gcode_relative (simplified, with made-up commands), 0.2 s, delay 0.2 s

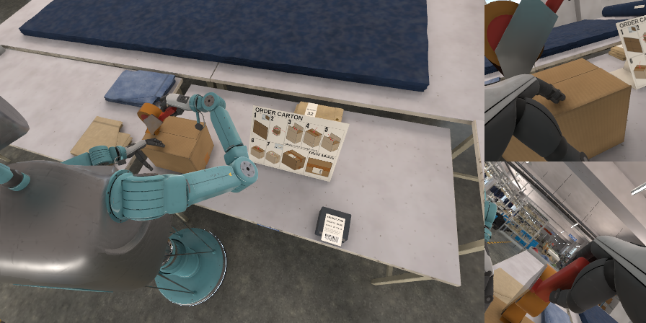R 469 -116 1152, 15 66 -74, 19 71 68, 16, tips 15 31 125, 20 62 125, 3 62 124. L 363 -14 975, -5 -51 -86, -96 25 -9, 96, tips 15 12 123, 22 -105 124, 8 -111 124. Base. Camera -150 -528 1850, 48 12 -87, 6 -99 -11

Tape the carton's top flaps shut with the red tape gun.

T1 G91 G1 X-0.9 Y-3.8 Z-2.2 A0.5 B-0.1 C-0.2 S0.5
T2 M100 (middle) -1.1 1.9 -0.1
